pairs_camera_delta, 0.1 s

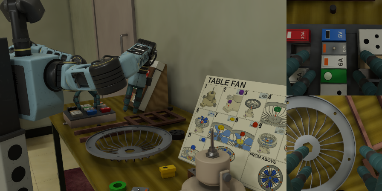R -48 38 1282, -25 94 23, -2 -24 97, 77, tips 19 -47 131, 19 47 131, -19 47 131, -19 -47 131. L -268 47 1629, 25 95 -21, -91 15 -38, 77, tips 19 47 131, 19 -46 131, -19 -39 131, -19 40 131. Base. Camera 481, -6 -97 -23

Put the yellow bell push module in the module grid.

R: position x=+29 y=+30 z=-74 rotation rx=+1.2 ry=+19.9 rz=+7.4 grip=+1 thumb thumb_x=+0 thumb_y=+0 thumb_z=+0 index index_x=+0 index_y=+1 index_z=+0 middle middle_x=+0 middle_y=+0 middle_z=+0 ring ring_x=+0 ring_y=+0 ring_z=+0 | L: position x=-7 y=-25 z=-3 rotation rx=+0.3 ry=+0.0 rz=+0.0 grip=+1 thumb thumb_x=+0 thumb_y=+0 thumb_z=+0 index index_x=+0 index_y=-1 index_z=+0 middle middle_x=+0 middle_y=-10 middle_z=+0 ring ring_x=+0 ring_y=+7 ring_z=+0 | base forward=+0 left=+0 turn_left=+0.0
